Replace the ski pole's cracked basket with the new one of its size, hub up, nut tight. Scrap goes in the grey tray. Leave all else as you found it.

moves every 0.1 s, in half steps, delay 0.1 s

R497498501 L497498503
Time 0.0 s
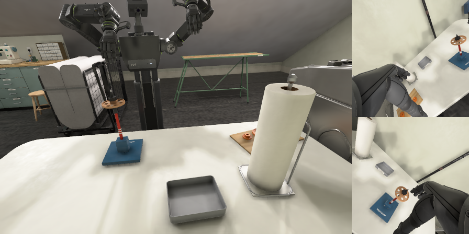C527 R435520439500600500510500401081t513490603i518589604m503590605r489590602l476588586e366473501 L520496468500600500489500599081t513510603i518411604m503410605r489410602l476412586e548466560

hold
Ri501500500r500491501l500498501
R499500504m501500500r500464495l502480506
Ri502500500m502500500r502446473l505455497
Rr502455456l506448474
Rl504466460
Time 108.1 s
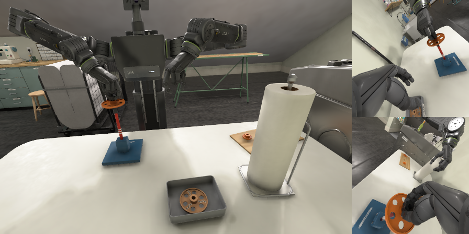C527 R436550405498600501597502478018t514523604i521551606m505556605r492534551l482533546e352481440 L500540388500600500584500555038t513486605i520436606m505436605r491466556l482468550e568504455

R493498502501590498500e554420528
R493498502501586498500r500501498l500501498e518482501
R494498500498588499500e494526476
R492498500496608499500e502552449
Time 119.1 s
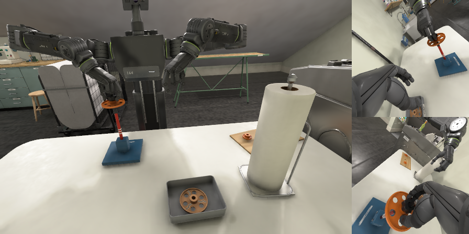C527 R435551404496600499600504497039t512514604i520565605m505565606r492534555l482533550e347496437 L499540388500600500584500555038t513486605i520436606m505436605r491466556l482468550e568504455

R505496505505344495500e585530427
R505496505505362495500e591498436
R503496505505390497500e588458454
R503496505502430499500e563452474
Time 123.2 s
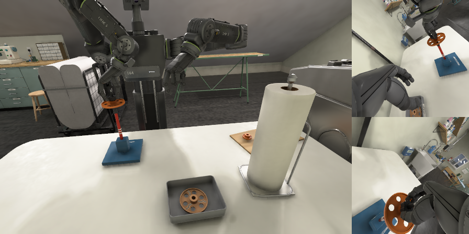C527 R436551404501600500404501471023t514522605i520557606m505557605r491536547l482535543e406459438 L500540388500600500584500555038t513486605i520436606m505436605r491466556l482468550e568504455

hold
hold
hold
R498498506500496500500t499513497i499492498m500494498
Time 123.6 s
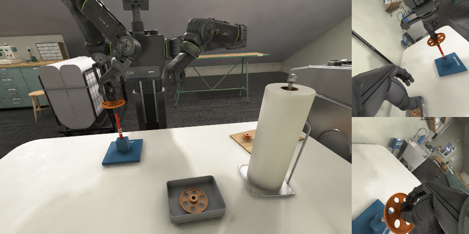C527 R436551404500600499401500486023t514521605i520557606m505557605r491536547l482535543e409460437 L499540388500600500584500555038t513486605i520436606m505436605r491466556l482468550e568504455

R498498506500492500500t499505499i500497499m500497499
R498498506500490500500t500499500i500501500m500501500
R498500506502486501500t500499500m500501500
R499500504500466500500t499498500i499501500m500502500
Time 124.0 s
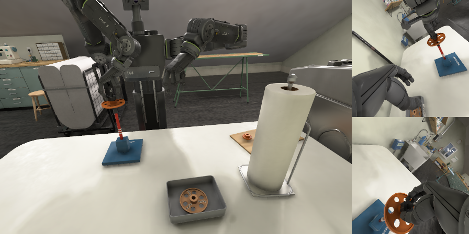C527 R436551405500600499402500483025t515520605i521558606m505558606r491536547l482535543e408459438 L499540388500600500584500555038t513486605i520436606m505436605r491466556l482468550e568504455

R499500502500442500500t499498500i499502500m500502500e482486512
R498498501501404498500t499496500i500504500m500504500
R497498503500374500500t498493500i500507500m500506500r500499504l500499501e420488511
R497498503500354500500t498493499i500505499r500499503l500498505e371512492
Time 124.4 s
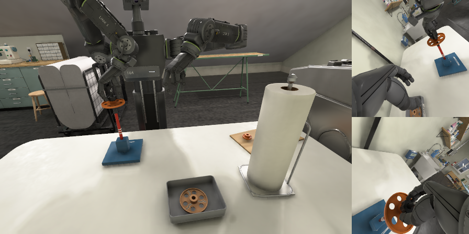C527 R436551404500600500414500450032t514517605i520562606m505561606r491536547l482535543e406458439 L500540388500600500584500555038t513486605i520436606m505436605r491466556l482468550e568504455

R499498504500344500500t498497500r500498504l500499503e344532487
R501500504501340498500t499500500i500500499r500499504e308570479
R501500504499340498500t500502500i500499500l501499502e294604485
R499498504499340498500r500501503l501499503e297628498
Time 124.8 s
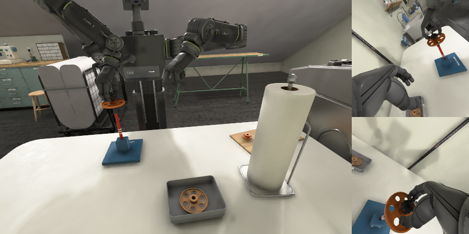C527 R436551405500600502482502402040t512513605i520565605m505565606r491534553l481534546e383461438 L499540388500600500584500555038t513486605i520436606m505436605r491466556l482468550e568504455

R496498501497342497500r500500502e323630516
R494498500497350497500e364612526
R496496499495360495500l500500501
R499496498495368495500e438592505
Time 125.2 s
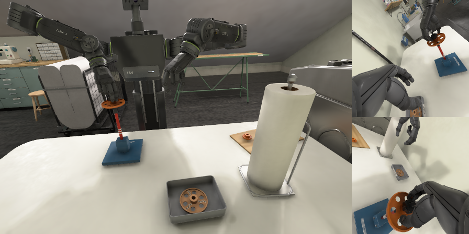C527 R436551405498600503563504423038t513514604i520564605m505565606r491534555l482532549e355479438 L499540388500600500584500555038t513486605i520436606m505436605r491466556l482468550e568504455

R499496496497370495500
R499498498499368496500
R499498498501358496500
R500496500502348494500
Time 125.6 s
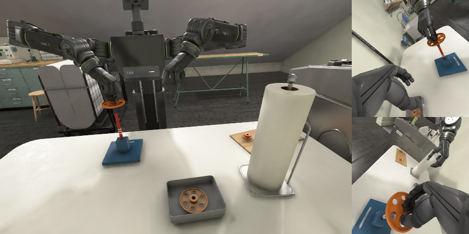C527 R436551405497600500599503484038t513514604i520564605m505565606r491534555l482532549e347493438 L499540388500600500584500555038t513486605i520436606m505436605r491466556l482468550e568504455

R503496503504342495500e571554427
R503496505504346495500e587526429
R505496505505372495500e587498442
R503496505503404497500e576468461
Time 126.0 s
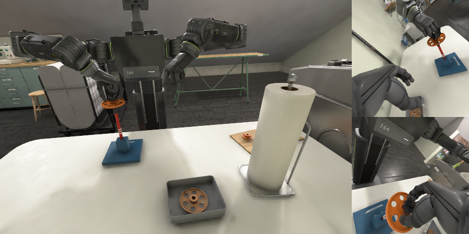C527 R436551404498600499577502563038t513514604i520564605m505565606r491534555l482532550e356502428 L499540388500600500584500555038t513486605i520436606m505436605r491466556l482468550e568504455

R501496504502442499500
Re530474490
hold
hold
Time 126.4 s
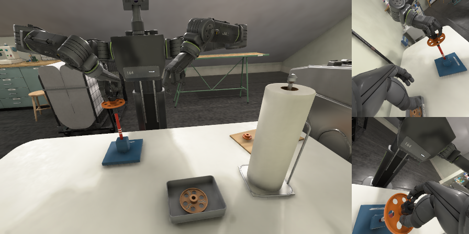C527 R436551405500600500553500585038t513514604i520564605m505565606r491534555l482532550e365498423 L499540388500600500584500555038t513486605i520436606m505436605r491466556l482468550e568504455

R499500502
Rm500499500
R499500502500502500500t500505500i500495500m500494500
R499500502500504500500
R499500502500508500500i500495500m500494500
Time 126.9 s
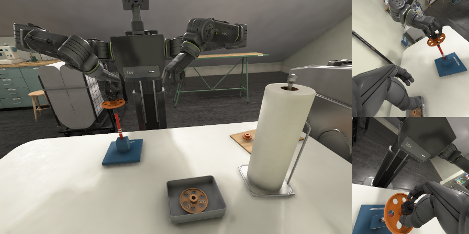C527 R436551405500600500552500585037t513515604i520564605m505563606r491534555l482532550e365497423 L499540388500600500584500555038t513486605i520436606m505436605r491466556l482468550e568504455

R499500502500508500500t500504500i500495500m500494500
R499498504500510500500t500504500i500495500m500494500
R499498502500510500500t500499500i500495500m500499499
R499498502500510500500t500502500i500499500m500497499
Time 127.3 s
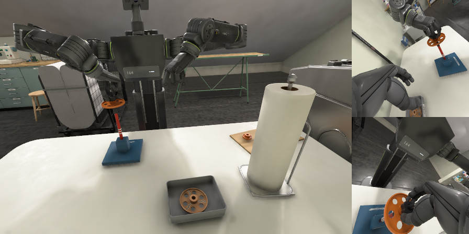C527 R436551405499600500556500583027t512518605i520557605m505558606r491534555l482532550e365497423 L499540388500600500584500555038t513486605i520436606m505436605r491466556l482468550e568504455

R498500501500510500500t501508498i500498499m500495498
R498500501500524500500t502515497i499496499m500492498r500500498l501501498
R498500501500548500500t502517496i499494498m500491497e469494520
R497500503498582499500i499493498r500500497
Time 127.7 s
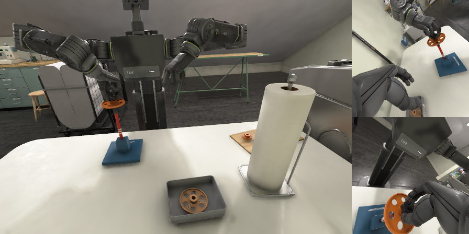C527 R436551405499600500561500579026t512519604i520556605m505558606r491534555l482533549e363497424 L499540388500600500584500555038t513486605i520436606m505436605r491466556l482468550e568504455

R497498503498614499500m499490496l500500498e434470556
R497498503498638499500t503515496r500500498
R498498501501650498500r500500498l500500498e452424574
R497498503499640496500
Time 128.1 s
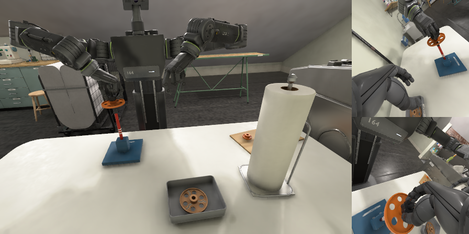C527 R436551405498600499593502535024t511520604i520556605m505558606r492534552l482533547e354493432 L499540388500600500584500555038t513486605i520436606m505436605r491466556l482468550e568504455

R497498503500620494500i499492498r500500498l500501498
R498498506499600496500e558368552
R496498505501588498500r500501498l500501498e571380543
R496498507500584500500e555422526
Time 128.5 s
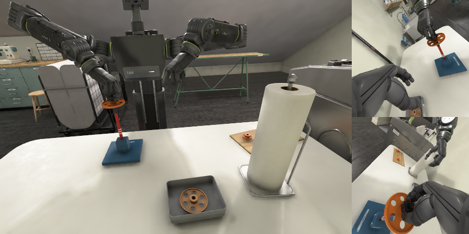C527 R436551404499600500594501465024t512521604i520557605m505558605r492534550l482534544e354476441 L499540388500600500584500555038t513486605i520436606m505436605r491466556l482468550e568504455

R498498508500586500500e516484501
R496498505498590499500r500501499l500501499e494530477
R497498503497602497500e493556452
R497498503496622499500t505513497i498491498m500488497r500501499e528546437
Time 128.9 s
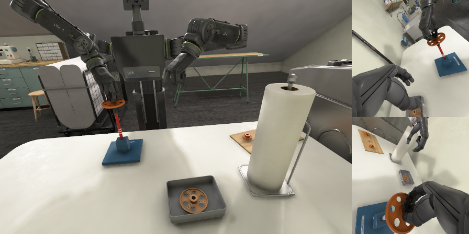C527 R436551405499600502568503426024t510521604i520557605m504559606r492535548l482535543e359469443 L500540388500600501584500555038t513486605i520436606m505436605r491466556l482468550e568504455

R499498504496640499500e580506438
R499498504498650499500e633460455
R500498506498654501500e682414489
R498498506497656503500e695414508
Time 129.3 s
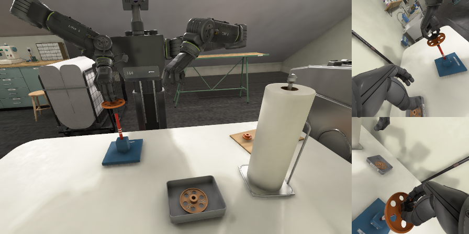C527 R436551404501600502502502400024t514522604i520557605m504558606r492535548l482535543e368471435 L499540388500600500584500555038t513486605i520436606m505436605r491466556l482468550e568504455

R498498506497658503500e683440515
R498498506497660503500e664466515
R501498504499646504500t499513497m501491497r500501499e642480520
R501498504499618502500e606492514
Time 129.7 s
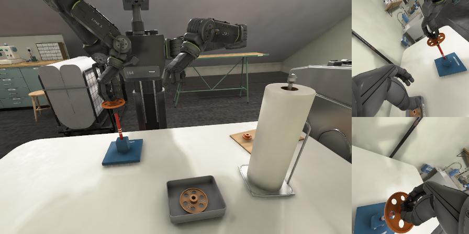C527 R436551405501600501425502434023t515521604i520557605m504556606r492535548l482535543e396460436 L500540388500600500584500555038t513486605i520436606m505436605r491466556l482468550e568504455

R501498504499580502500
R501498504498544499500
hold
hold
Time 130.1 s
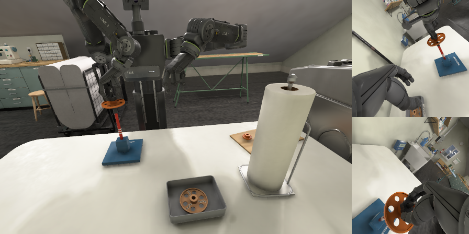C527 R436551405501600500402501482023t513521604i519556605m506557606r492536547l482535543e409459438 L499540388500600500584500555038t513486605i520436606m505436605r491466556l482468550e568504455

R499498502
hold
Rt501511497i500494498m499493497
R499498502500496500500t500504499i500498499m500497499
R499498502500494500500t500499500i500501500m500501500
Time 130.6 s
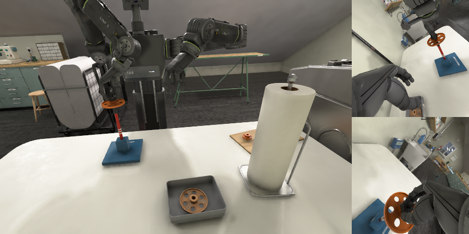C527 R436551405501600500401501485024t513521604i520556605m506557606r492536547l482535543e410459438 L499540388500600500584500555038t513486605i520436606m505436605r491466556l482468550e568504455

R499498502500492500500t500499500
R499498502500488500500t500498500i500501500m500501500
R499498502500470500500t500497500i500502500m500502500
R498500501500446500500t500495500i500505500m500506499r500500501l500500501
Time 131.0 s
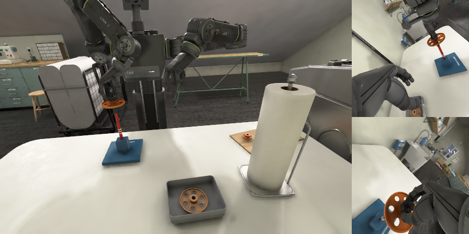C527 R436551405501600500402500480028t512519604i520558605m506560606r492536547l482535543e410459438 L499540388500600500584500555038t513486605i520436606m505436605r491466556l482468550e568504455

R498500501500410500500t500495500i500507500m500507499r500499504l500499503
R497500503500378500500r500499503l501498503e411498500
R497498503500356500500i500502500m499501500r500498505l501498505e374510491
R497498503501346498500r500500503e344528487
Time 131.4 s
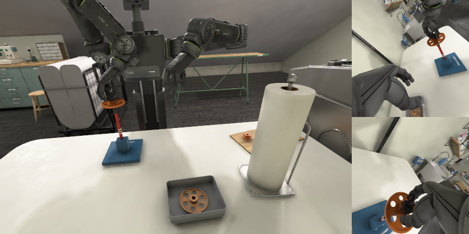C527 R436551405500600501424501435039t512514604i520565605m506566605r492535550l482534545e404457440 L500540388500600500584500555038t513486605i520436606m505436605r491466556l482468550e568504455

R499498504501342498500r500501503e318560483
R500498506499340498500r500500502e295602483
R499500504499342498500l500500502e293628495
R496498501497344497500e316634512
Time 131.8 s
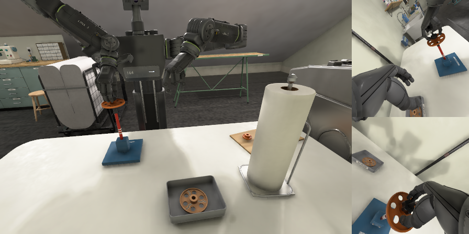C527 R437551405500600503503503400039t512514604i520565605m505565606r492535554l482533548e376464437 L499540388500600500584500555038t513486605i520436606m505436605r491466556l482468550e568504455

R494500500497350497500r500499501
R494498500497360497500
R498498499497368495500e435584509
R501496496498370493500r500500501e454610487
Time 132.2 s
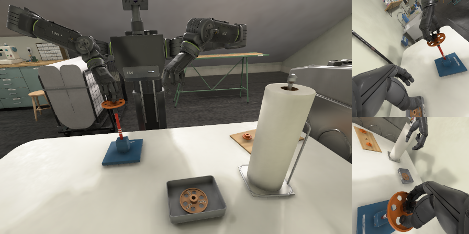C527 R436551406497600502575503434039t512514604i520565605m505565606r492534555l482533550e352481439 L499540388500600500584500555038t513486605i520436606m505436605r491466556l482468550e568504455

R499496496500368494500
R497498497502360494500
R498498501504350495500
R503498505504342495500e568554428
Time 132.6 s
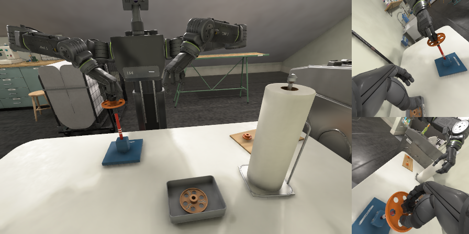C527 R435551404497600499600503502039t512514604i520565605m505565606r492534556l482533550e347497436 L499540388500600500584500555038t513486605i520436606m505436605r491466556l482468550e568504455

R505496505505344495500e592518426
R505496505505368495500e592490439
R503496503505400497500e580464458
R501496504502440499500
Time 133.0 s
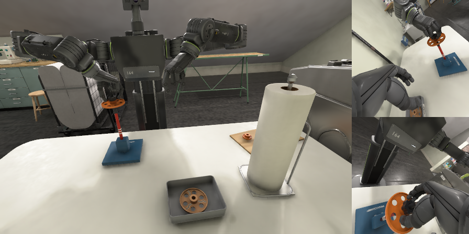C527 R436551405499600499567501574039t512514604i520565605m505565606r492534556l482533550e359502426 L499540388500600500584500555038t513486605i520436606m505436605r491466556l482468550e568504455

hold
hold
hold
hold
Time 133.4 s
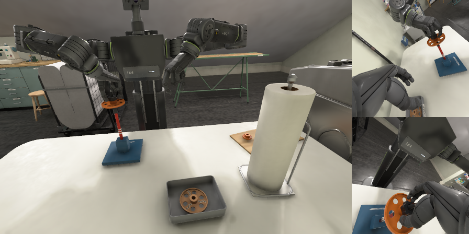C527 R436551405500600500552500585039t512514604i520565605m505565606r492534556l482533550e365498423 L499540388500600500584500555038t513486605i520436606m505436605r491466556l482468550e568504455

hold
R501500502500502500500t500505500i500495500m500494500
R499500502500506500500
R499500502500508500500i500495500m500494500
R499498502500510500500t500499500i500494500m500494500
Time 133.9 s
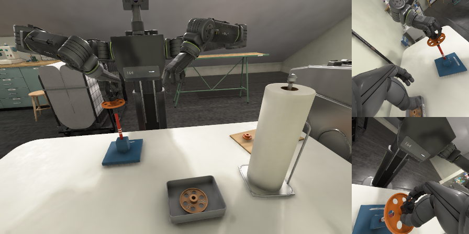C527 R436551405500600500553500584031t512517604i520560605m505560606r492534556l482533550e365498423 L499540388500600500584500555038t513486605i520436606m505436605r491466556l482468550e568504455

R499498504500510500500i500494500m500494500e497494503
R499498504500510500500i500494500m500499499
R498498501500508500500i500494500
R498500501500512500500i500494500
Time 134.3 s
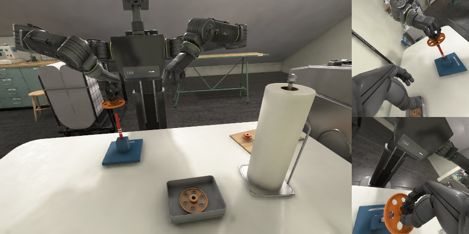C527 R436551405499600500558500581028t512515604i520554606m505557606r492534556l482533550e364497424 L499540388500600500584500555038t513486605i520436606m505436605r491466556l482468550e568504455

R498500501500534500500t501502500i500498500m500499500
R498500501498560499500t501507499i499496498m500496499r500500499l500500499e461492526
R498500501498596499500t501513498i499494497m500494498r500500497l500500498
R498500501498626499500t501515497i498492497m500493498e432466562
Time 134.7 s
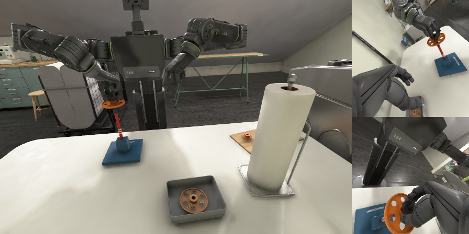C527 R436551405499600500574501567025t513518604i520553606m505557605r492534555l482533550e361497426 L499540388500600500584500555038t513486605i520436606m505436605r491466556l482468550e568504455

R498498499498644499500l501500498
R500498500499648498500i498490497m500491497r500500498l501500498e463414573
R501496498499632496500m500489497r500500498
R499498498500610494500i498489497r500500498l500500498e532378555
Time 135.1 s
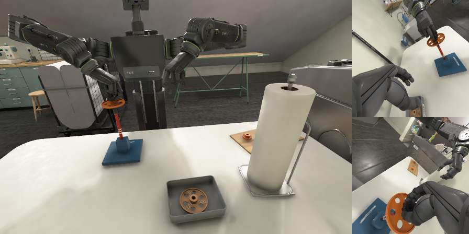C527 R436551405497600500600503496019t514523604i520552605m505556605r492534552l483533547e352489436 L499540388500600500584500555038t513486605i520436606m505436605r491466556l482468550e568504455

R496498499499594496500t499510498r500500498l500500498e565370548
R494498500501586498500t499512497r500500498e566392538
R493498502500586500500r500500498l500500498e537446517
R493500502500588500500e505504491
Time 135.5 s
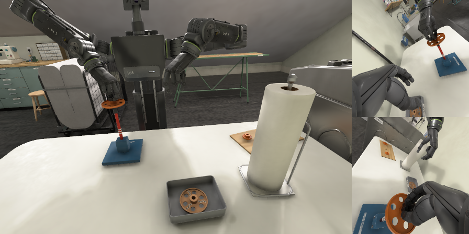C527 R437551405499600501584502446018t514522604i520551605m505555605r492534550l482533545e358470443 L500540388500600500584500555038t513486605i520436606m505436605r491466556l482468550e568504455

R494498500496594499500e488542470
R492498500496610499500r499501499l500501499e503558447
R492498500496630499500
R493498502498646499500e603486444
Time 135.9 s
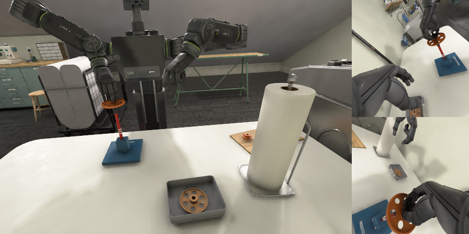C527 R437551405499600502544502410018t513523604i521551606m506556606r492534548l482534544e359472440 L500540388500600500584500555038t513486605i520436606m505436605r491466556l482468550e568504455

R495500505498654501500t499510497i498491497m499488495r500501499l500501499e660432471
R495500505497656503500e691408500
R492498506497658503500i498489497m499489496r500501499e687426509
R491498508497658503500e670452515
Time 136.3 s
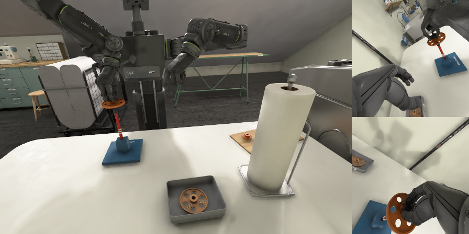C527 R437551404501600502462503407018t514523604i521551606m505555605r492535547l482535543e379466435 L500540388500600501584500555038t513486605i520436606m505436605r491466556l482468550e568504455

R491498510497656503500e652474514
R495498511499634504500e626486517
R497498510499604502500e589498509
R499498510499566502500t497513497i497492497r500501500
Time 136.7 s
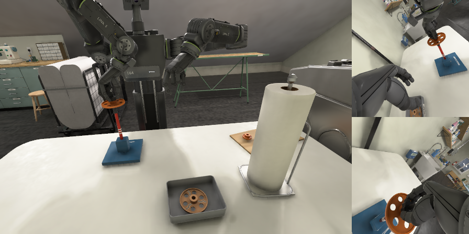C527 R436551404501600500407501464018t515521604i521550606m505554605r492535547l482535543e403459437 L499540388500600501584500555038t513486605i520436606m505436605r491466556l482468550e568503455

hold
hold
hold
Rt496512497m500491496
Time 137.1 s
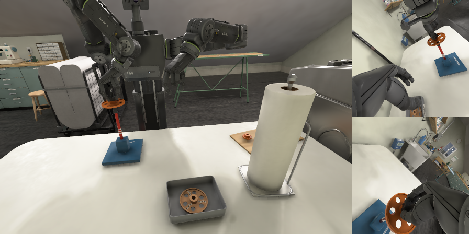C527 R436551404501600499401500484018t515522604i521551606m505554605r492536547l482535543e410459438 L499540388500600500584500555038t513486605i520436606m505436605r491466556l482468550e568504455

hold
Rt497507498i499494498m500494498
R499498510502496501500t500501500i500499500m500499500
R499498510502494501500t500499500i500501500m500501500
R499498510500492500500t499498500i499501500m500501500
R498500508500482500500t498497500i499501500m500501500
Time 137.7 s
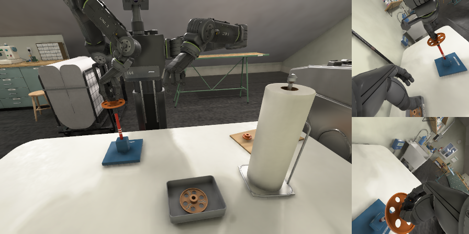C527 R436551404500600500401500483021t517521604i522553606m505556606r492536547l482535543e410459438 L499540388500600500584500555038t513486605i520436606m505436605r491466556l482468550e569504455

R498500508500462500500t498497500i499501500m500502500
R496500505502432501500t498493500i500509499m500507499r500499502l500499502
R496500505502396501500t497491500i500513498m500510499r500498503l500499503e443486511
R497500503502366501500t497493500i499513497m500508499r500498506l501498504e395502495
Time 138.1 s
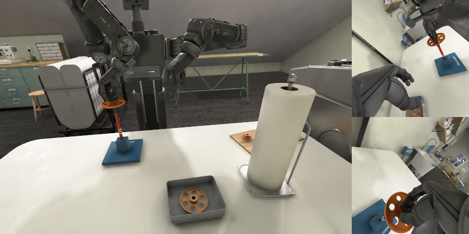C527 R436551405500600500408500460031t515516604i521559606m505561606r492536548l482534544e408458439 L500540388500600500584500555038t513486605i520436606m505436605r491466556l482468550e568504455

R498498501500350500500t498498500i498505499m500503500r500500504l501499504e363514490
R499498502501342498500t499502500i499500500m500499500r500500502l500500503e330542483
R501498504499340498500t500503500i499497501r500500502l500500502e300582480
R500498506499340498500i500498501e289614488
